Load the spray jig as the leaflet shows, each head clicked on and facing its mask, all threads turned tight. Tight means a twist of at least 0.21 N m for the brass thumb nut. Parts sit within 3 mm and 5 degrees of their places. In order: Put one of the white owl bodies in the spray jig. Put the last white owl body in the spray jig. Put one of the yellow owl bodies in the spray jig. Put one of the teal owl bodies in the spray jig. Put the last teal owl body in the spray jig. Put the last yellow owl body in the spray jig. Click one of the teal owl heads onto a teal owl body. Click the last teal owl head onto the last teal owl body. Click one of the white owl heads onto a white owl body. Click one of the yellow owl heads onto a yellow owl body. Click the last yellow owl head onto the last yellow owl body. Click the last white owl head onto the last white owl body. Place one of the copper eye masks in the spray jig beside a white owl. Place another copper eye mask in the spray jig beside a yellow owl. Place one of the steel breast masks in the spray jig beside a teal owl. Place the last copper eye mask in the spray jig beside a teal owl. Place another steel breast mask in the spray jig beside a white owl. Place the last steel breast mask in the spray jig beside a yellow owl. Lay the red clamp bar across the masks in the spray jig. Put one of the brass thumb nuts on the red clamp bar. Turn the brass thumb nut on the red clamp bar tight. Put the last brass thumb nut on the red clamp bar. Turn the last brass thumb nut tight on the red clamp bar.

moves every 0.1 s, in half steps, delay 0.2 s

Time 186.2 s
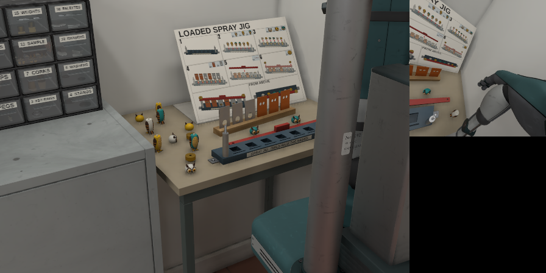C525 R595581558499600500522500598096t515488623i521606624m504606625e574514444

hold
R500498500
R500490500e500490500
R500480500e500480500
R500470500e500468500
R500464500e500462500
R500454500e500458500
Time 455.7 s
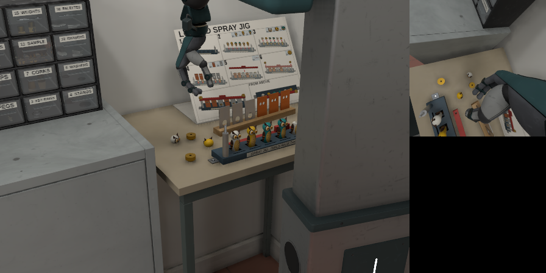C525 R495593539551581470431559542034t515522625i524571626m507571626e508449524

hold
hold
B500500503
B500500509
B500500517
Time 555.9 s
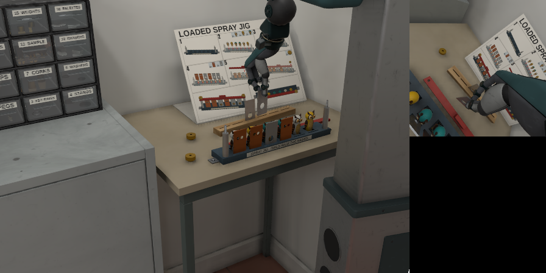C525 R541602551525596488439525575000t522535625i522546619m505535572e547455546

R569488458500496491500
R558512467499496493500
R538548478498498495500
R521572492
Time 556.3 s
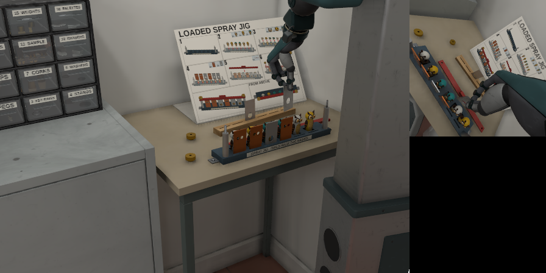C525 R555597543531595490438528573000t522535625i522546619m505535572e553452547

R510572498501500498500
R503554499
R501530498
hold
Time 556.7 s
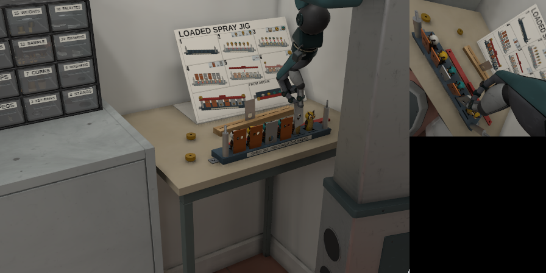C525 R560611540533594489438530572000t522535625i522546619m505535572e556469552

hold
hold
R505502504498512504500
R510504507499526508500
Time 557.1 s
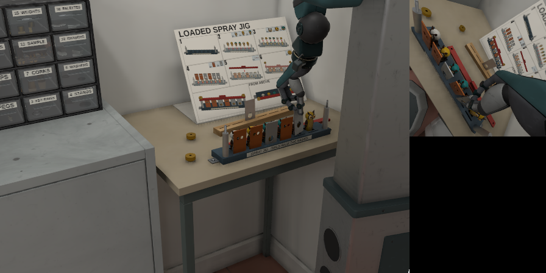C525 R560613540533594490438530572000t522535625i522546619m505535572e556470553

R512504508498532510500
R513504506499528508500
R507502503500518504500
R504500502
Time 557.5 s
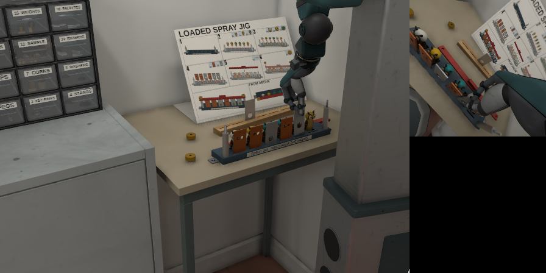C525 R562614541525595483451528583000t522535625i522546619m505535572e559471554

hold
hold
R502502501
R502504501
R500506500
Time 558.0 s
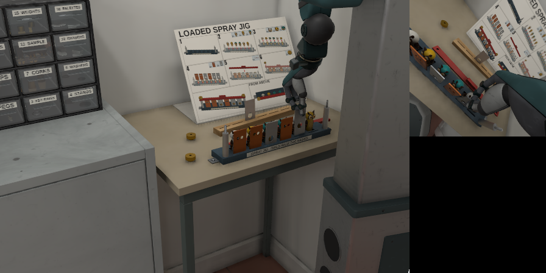C525 R562614541524595482454527584000t522535625i522546619m505535572e560471554

R500508500
hold
R500502500
hold
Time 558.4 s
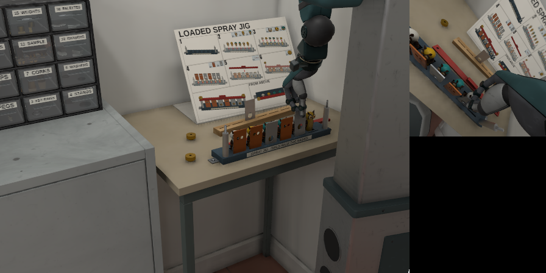C525 R563616541524595482454527584000t522535625i522546619m505535572e560473554

hold
R500502500t500502500i500499500
R499506502t501502500
R500506504
R502506505
Ri499498499
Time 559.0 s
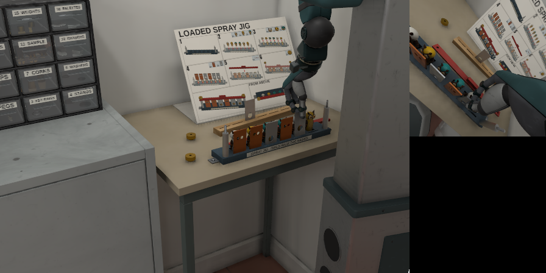C525 R562616542524595482454527584000t523534626i522547620m505535572e560474554

R501502503502500501500t499503499
hold
R500500500
Rt501499500i500501500
